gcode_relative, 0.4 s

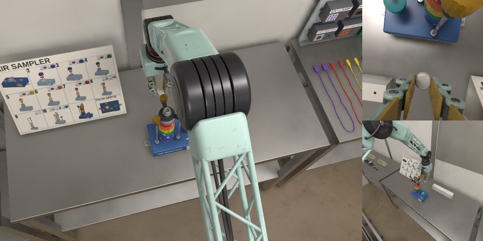R 964 0 1004, 1 0 -100, 0 100 0, 28. Base. Camera 318 148 2151, 39 -15 -91, -25 -97 5

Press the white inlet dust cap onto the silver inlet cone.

G91 G1 X-14.4 Y1.4 Z97.0 A0.0 B0.0 C0.0 S17.6
